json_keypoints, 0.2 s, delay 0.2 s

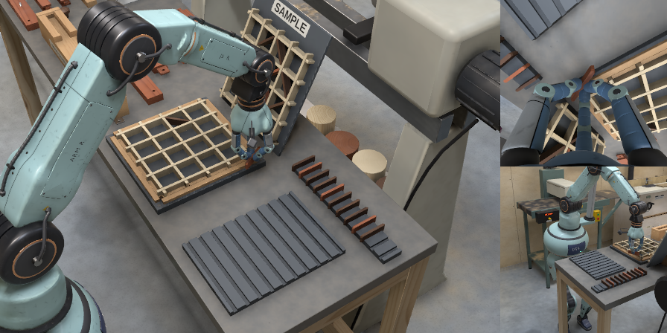R 504 98 78, 0 -1 -100, -47 88 0, 0, tips 0 -11 146, 5 5 145, -5 5 146. Base. Camera -65 -781 1092, 38 59 -71, 84 -55 -1
{"arm": {"points": [504.1, 99.1, 197.7, 508.7, 89.3, 77.7, 499.1, 107.3, 77.6], "thumb": [0.0, -11.0, 146.2], "index": [4.8, 4.9, 145.3], "middle": [-4.9, 4.7, 145.7]}, "base": [0.0, 0.0, 0.000]}

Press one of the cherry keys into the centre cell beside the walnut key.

{"arm": {"points": [469.1, 196.2, 197.4, 484.4, 175.3, 77.4, 453.4, 217.2, 77.5], "thumb": [0.0, 15.9, 128.5], "index": [-24.2, -14.2, 118.2], "middle": [24.0, -13.5, 117.9]}, "base": [-0.1, -0.2, 0.000]}
